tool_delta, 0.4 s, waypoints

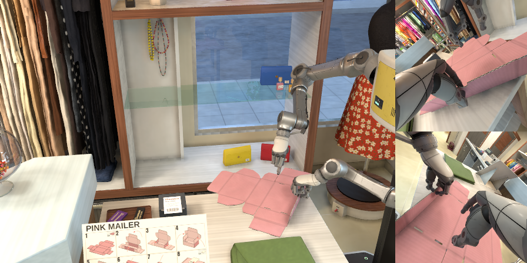R 373 999 1584, 0 100 0, -43 0 -90, 43, tips 12 11 134, 16 92 135, 7 47 80, -11 44 71. L 432 1072 1448, -13 99 4, 94 14 -31, 0, tips 18 -39 121, 20 -53 122, 7 -48 67, -11 -47 60. Base. Camera 1118, -1 45 89, 100 3 0

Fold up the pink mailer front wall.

R500501506500500475500t500500500i501500500m500500500r500500500 L537523499500495473500t501483494i503516490m500500500r500500500 B500500500
